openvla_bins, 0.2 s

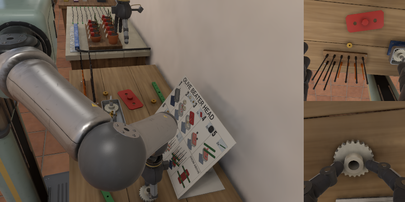R -10 309 785, -8 80 59, -27 -59 76, 31, tips 0 -25 145, 23 102 129, 0 24 147, -23 102 129. L -139 -322 1080, -8 81 59, 30 58 -76, 126, tips 0 76 145, 23 -74 147, 0 -74 147, -23 -74 147. Base. Camera 746, 8 -80 -59

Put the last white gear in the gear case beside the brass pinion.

128 131 130 128 128 128 49 128 130 127 128 127 129 128 126 127 128 127 129 128 128 128 128 128 128 255 128 128 128 128 128 128 128 128 128 128 128 128 128 128 128
